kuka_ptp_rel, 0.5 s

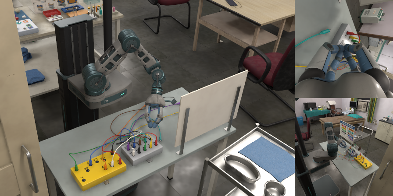R joints 36 -106 37 115 60 37 127, 509 46 93, 53 -57 -63, -22 -81 54, 2, tips 0 -12 157, 13 0 159, 0 10 157, -13 0 159. Torso joints 579. Base. Camera 1520 -892 1289, -60 53 -60, 63 77 5

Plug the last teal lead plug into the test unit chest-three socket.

PTP_REL {A1 -2.83, A2 -0.92, A3 3.16, A4 -1.37, A5 -2.09, A6 -2.78, A7 0.48}
GRIP(29.6)
SET_thumb({thumb_x 0.0, thumb_y -7.5, thumb_z 1.1})
SET_index({index_x 8.0, index_y 0.0, index_z -0.1})
SET_middle({middle_x 0.0, middle_y 8.3, middle_z -0.2})
SET_ring({ring_x -7.1, ring_y 0.0, ring_z 0.8})
